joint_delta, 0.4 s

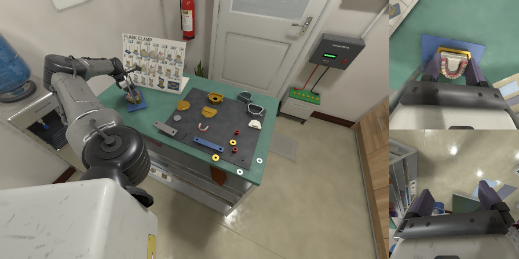R joints 99 62 -89 109 97 -98 47, 479 -336 299, 0 0 -100, 0 -100 0, 94. L joints 86 129 -123 57 133 -55 -72, -98 850 81, 28 9 -96, 28 -96 0, 52. Torso joints 412. Base. Head 83 53. Camera 169 74 674, 7 60 -80, 99 -12 0

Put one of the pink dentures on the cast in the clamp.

L512497490494497503499494 E500500
